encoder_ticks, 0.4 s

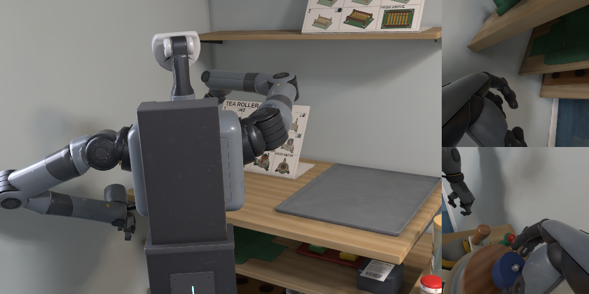R joints 95 42 -81 70 130 -64 -48, 639 1 1004, -1 0 -100, 1 100 0, 66, tips 16 5 124, 27 88 125, 6 88 125, -13 40 66. L joints -6 75 -48 131 -3 -54 85, 401 258 723, 0 0 -100, -100 -9 0, 16, tips 18 -24 107, 26 -69 109, 6 -44 75, -13 -40 67. Torso joints 601. Base. Camera -1278 -102 1530, 96 1 -29, -1 -100 -7
3129,2522,1132,2844,3522,1320,1497,66,16,5,124,27,88,125,6,88,125,-13,40,66,1982,2900,1498,3534,2018,1438,3010,16,18,-24,107,26,-69,109,6,-44,75,-13,-40,67,601,0,0,2048

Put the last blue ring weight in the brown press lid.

3161,2531,1134,2836,3540,1294,1504,66,16,5,124,27,88,125,6,88,125,-13,40,66,1981,2900,1498,3535,2017,1438,3010,16,18,-24,107,26,-68,109,6,-44,74,-13,-40,67,601,0,0,2048
